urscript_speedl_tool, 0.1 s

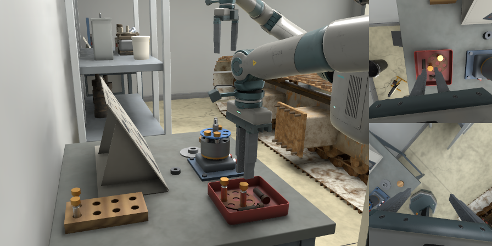R 176 137 1503, 0 100 0, 60 0 80, 128. L 147 365 774, 0 100 0, -36 0 93, 26. Base. Camera 470, 0 30 95, 100 1 0

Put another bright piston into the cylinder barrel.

speedl(in_tool([0.000, 0.000, 0.000, 0.00, 0.00, 0.00]), a=5) # right
rq_move(0) # right
speedl(in_tool([0.007, -0.005, 0.039, 0.00, 0.00, 0.00]), a=5) # left
rq_move(203) # left
set_base([0.000, 0.000, 0.00])
